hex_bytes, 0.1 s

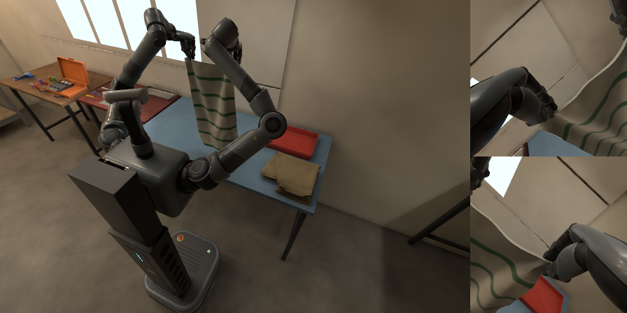R -12 362 952, 5 97 24, 22 -24 94, 0, tips 13 37 124, 24 51 125, 6 51 126, -13 47 121. L -201 361 1045, 16 97 18, -60 24 -77, 0, tips 12 -39 123, 23 -45 123, 6 -51 127, -13 -48 121. Base. Camera 965, 1 70 71, 100 -1 0

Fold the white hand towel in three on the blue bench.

800800800800800800FFF800800800800800800800800800800800800800800800800800800FFA800800800800800800800800800800800800800800800
